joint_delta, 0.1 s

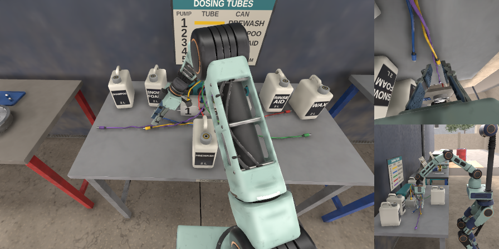R joints -18 51 -4 83 49 54 63, 564 305 846, -9 55 -83, -99 -17 -1, 30. Torso joints 317. Base. Camera -2 137 1450, 66 2 -75, 3 -100 0

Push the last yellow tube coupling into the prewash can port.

R476515504487493492511500 B500500500
